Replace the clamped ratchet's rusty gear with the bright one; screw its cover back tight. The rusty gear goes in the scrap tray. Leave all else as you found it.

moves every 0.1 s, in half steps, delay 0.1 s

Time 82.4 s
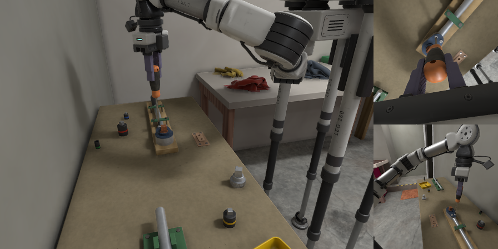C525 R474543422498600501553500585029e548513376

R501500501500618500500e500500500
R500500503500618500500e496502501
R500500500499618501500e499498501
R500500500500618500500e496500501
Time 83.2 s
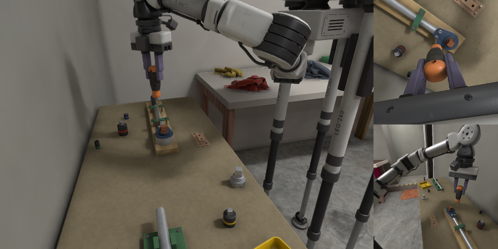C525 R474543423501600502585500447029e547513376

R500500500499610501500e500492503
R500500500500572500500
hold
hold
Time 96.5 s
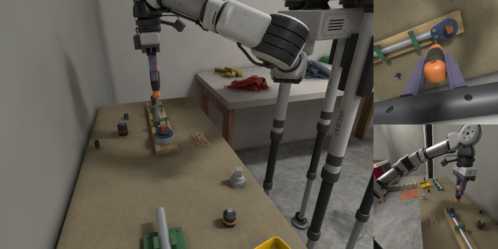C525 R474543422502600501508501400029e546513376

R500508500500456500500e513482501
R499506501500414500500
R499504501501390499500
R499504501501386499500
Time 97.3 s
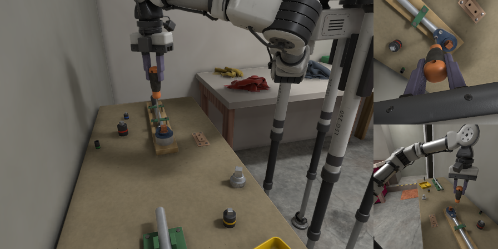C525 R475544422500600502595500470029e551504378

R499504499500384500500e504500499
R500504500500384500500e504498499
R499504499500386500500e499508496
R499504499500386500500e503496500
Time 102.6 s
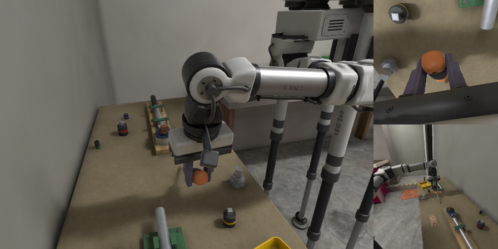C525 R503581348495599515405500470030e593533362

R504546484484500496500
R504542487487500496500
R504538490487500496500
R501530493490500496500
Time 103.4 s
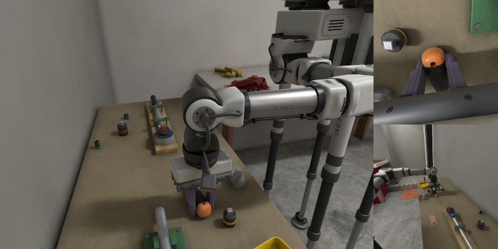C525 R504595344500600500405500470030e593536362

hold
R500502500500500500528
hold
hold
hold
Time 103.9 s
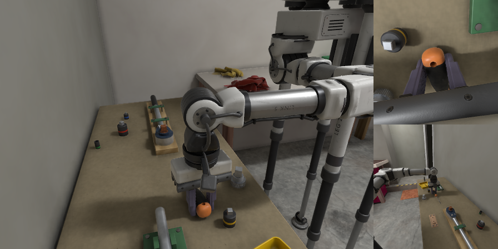C525 R504595344500600501405500470030e593536362

hold
hold
hold
hold
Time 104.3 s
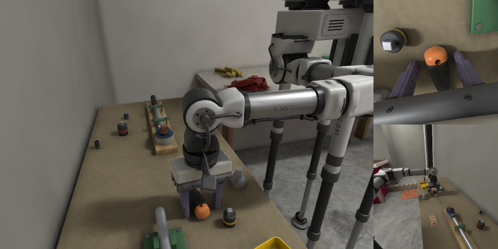C525 R504595344500600500405500470058e593536362

R500496500
R500482500500502500500
R500460500500506500500e499486501
R500430500500510500500e497472503
R500404503500514500500e497458506
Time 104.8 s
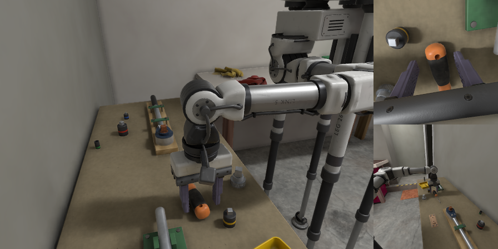C525 R504590344500600500404500472058e593534362

R497390509500520500500e490450507
R495396520500524500462
R486422540500530500500
R481452562499536499500
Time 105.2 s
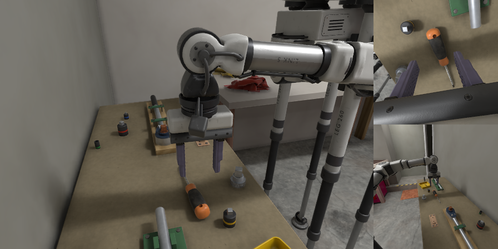C525 R503569347499600500401500487058e591525364

R477480575499540499500
R475494579501540499500
R474500581503540500500
R472500582501540501500
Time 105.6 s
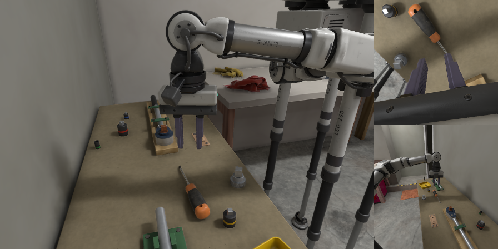C525 R499565360500600499401500511029e588522364

R474500581500540500500
R474500581500540500500
R474500581500540500500
R474500581500540500500
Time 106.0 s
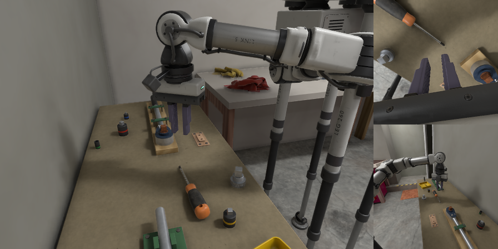C525 R493565379500600500409500542020e582521364

R472500582500540500500e453508502
R472500582500540500500
R474502581501540499500
R475500582501540499500
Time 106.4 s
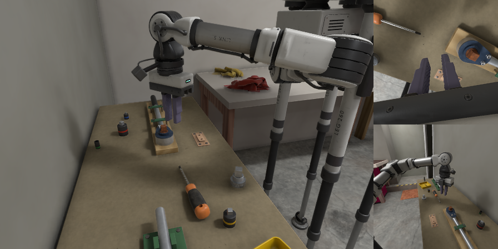C525 R488565394500600499423500564020e572522365

R475500582501538501500
R474500581501538501500
R475506577500540500500
R478514568500540500500
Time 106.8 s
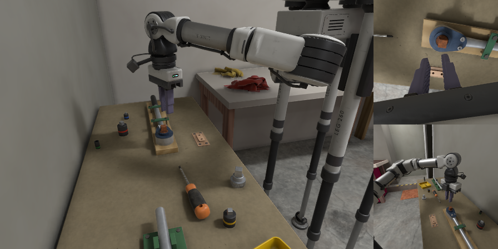C525 R482565412500600500447500585020e561522367

R482528555500540500500
R486538540500538500500
R493540521500530500500
R497532509501520501500
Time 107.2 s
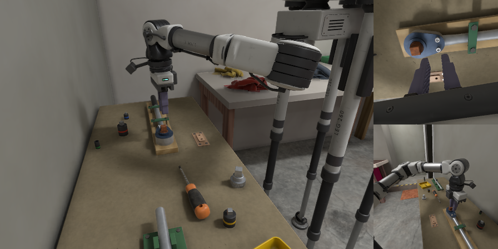C525 R479571423500600499472501596020e552524370

R500520503
R500508500
hold
hold
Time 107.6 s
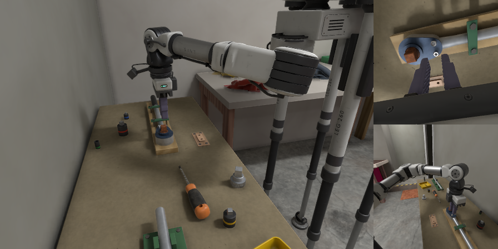C525 R479574423500600500478500598020e551527370

R500506500
R500516500
R501530501
R503538500
R503536500e501524496
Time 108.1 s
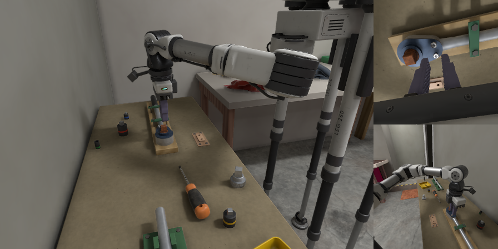C525 R479577423500600500478500597020e551529369

R500528500
R500518500
R500512500
hold
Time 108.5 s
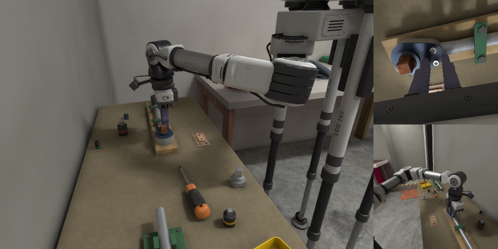C525 R479583423500600500478500597020e551532369

hold
R500504500500500500488
hold
hold
hold
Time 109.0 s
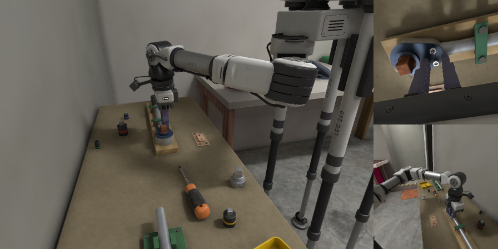C525 R479584423500600500478500597013e551533369

hold
hold
R500504500500500500497
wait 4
R500502500501476499500
R500500500501434499500
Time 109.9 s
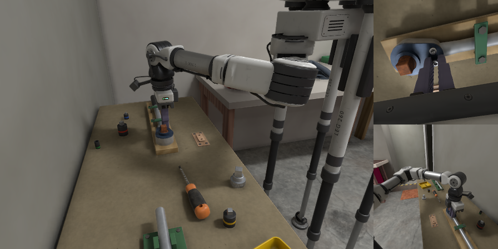C525 R479584424500600500477500597009e551533369

R500494500500424500500
R500488500500454500500
R506466500500490500500
R516438501500508500500
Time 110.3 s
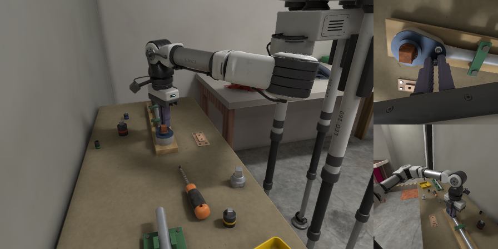C525 R479582424500600500441500581009e551530369

R542432502500516500500
R576456508500522500500e552488484
R600488509500526500500e568510477
R606512509500530500500e573522477
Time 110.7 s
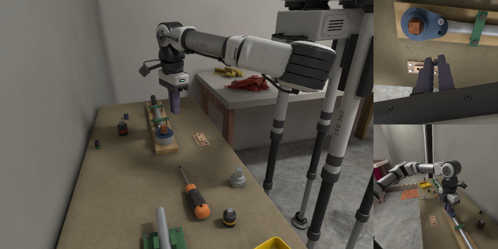C525 R490571425500600500452500588009e558525368

R589542509499532499500e559536480
R558574507500532497500
R530584504501526499500
R513568501501518499500
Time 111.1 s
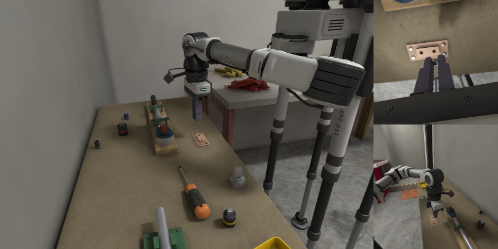C525 R506581426500600500472500596009e570532363

R503538500500510500500
R500516500
hold
hold
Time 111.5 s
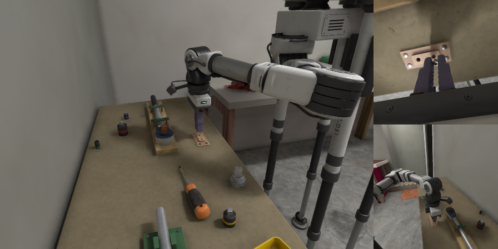C525 R507589426500600500478500598009e571537363

hold
R499504499
R499508496
R500514494
R501516496
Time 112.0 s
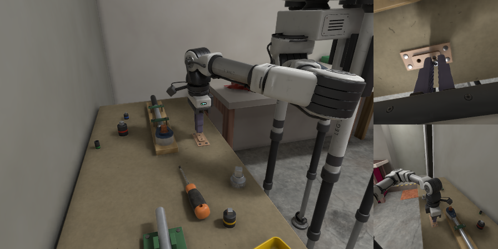C525 R507590426500600500478500597009e571538363

R501518499
R501516499
R499512499
R500506500
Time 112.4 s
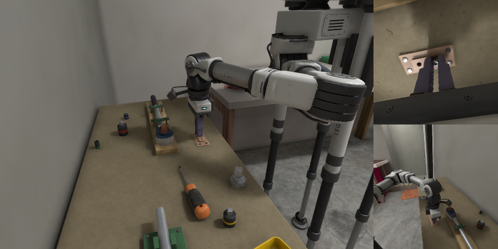C525 R507593425500600500478500597009e572539362

R500506500
hold
hold
R500506500500500500509
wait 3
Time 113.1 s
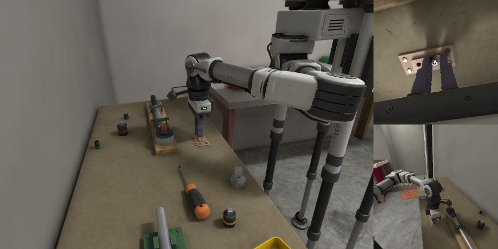C525 R507593426500600500478500597018e572539362

R500500497
R500490497
R500462500
R499424501
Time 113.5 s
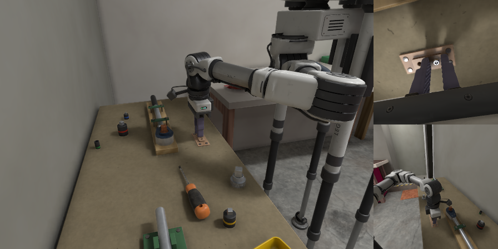C525 R507592425500600500478500597018e572539362

R482408499
R453414496
R424442495e435474517
R402472494
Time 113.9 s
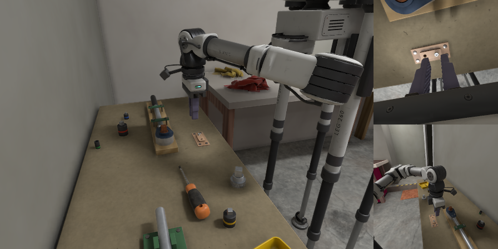C525 R503576425500600500477500597018e569530364

R392496492
R391508491
R411520494
R443530495
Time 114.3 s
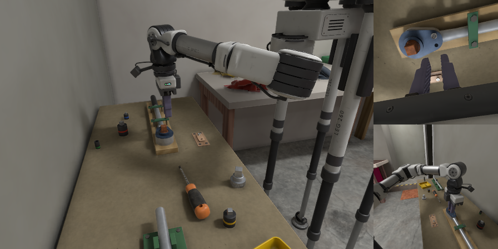C525 R479573423501600500478500597018e553529369

R475528497
R493514499
hold
hold
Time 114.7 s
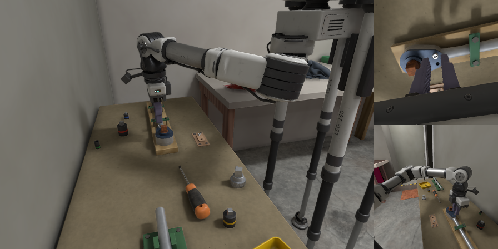C525 R474578423500600500478500597018e547530371

hold
R499508499
R499516499
R500524500
R500524500
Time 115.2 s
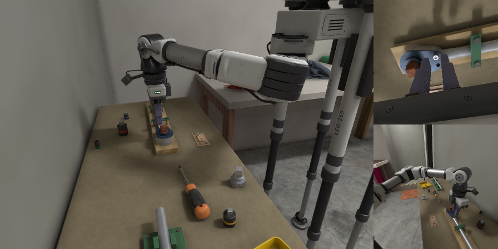C525 R474579423500600500478500597018e547531370

R500520500
R500512500
R500506500
hold
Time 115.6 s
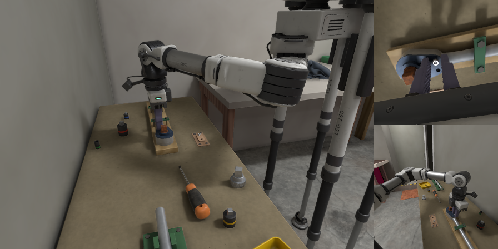C525 R474583423500600500478500597018e548533370

hold
R500500500500500500490
hold
hold
hold
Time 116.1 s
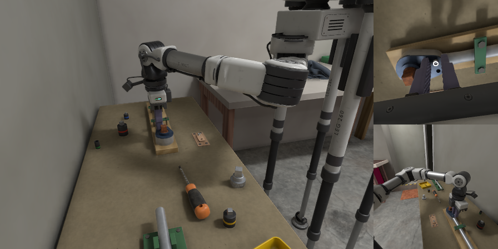C525 R474583423500600500478500597014e548533370

hold
hold
R500500500500500500497
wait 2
R500498500500456500500
R500496500500418500500
R500490500500434500500
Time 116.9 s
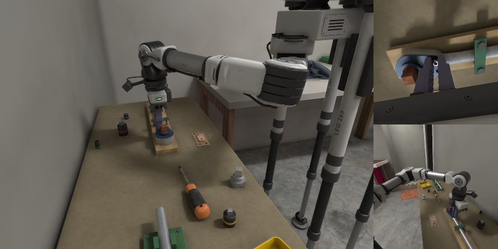C525 R474583423500600500468500595009e548533370

R501482499500474500500
R507456499500498500500e506486500
R518434498500508500500
R549444495500514500500
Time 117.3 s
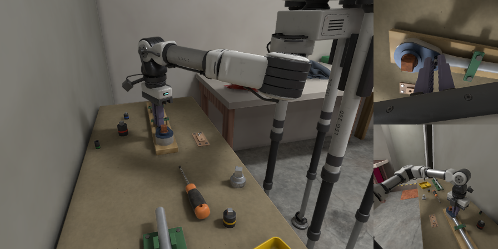C525 R475579422500600500442500581009e548529370

R582468491500520500500
R600488486501522499500
R603498486501524499500e593494477
R600516489500524500500e599488482
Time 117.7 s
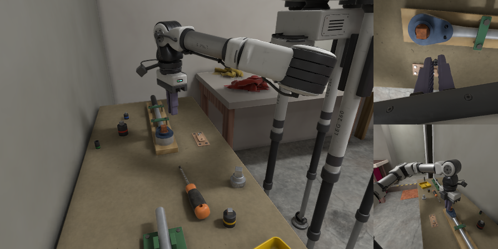C525 R489571421500600500452500588009e560527367

R593534491499526499500
R565560494500526497500
R535578495501524499500
R513572498500518500500
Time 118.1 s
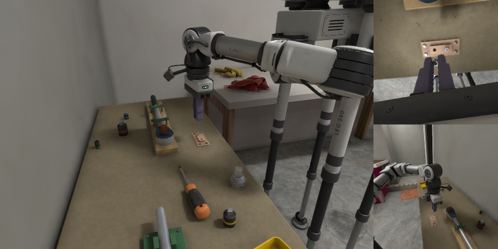C525 R507577419500600500469500595009e578528363

R503548500500512500500
R500524500
hold
hold
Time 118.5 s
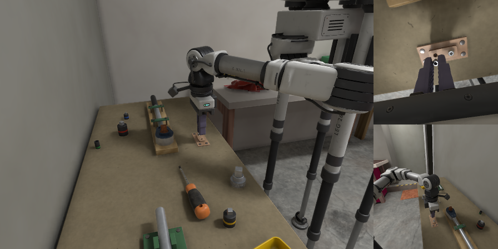C525 R509588419500600500478500598009e579535362

hold
R500504500
R499508499
R499514499
